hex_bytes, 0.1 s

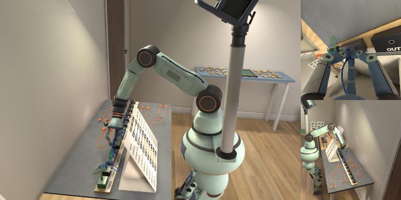R -183 764 1066, -8 80 -60, 91 30 27, 5, tips 0 -12 146, 7 4 144, -9 7 146. Base. Camera 843, 2 41 91, 100 -4 0

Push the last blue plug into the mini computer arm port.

80E8088137A687D800FFF800800800800800800800800800800800800
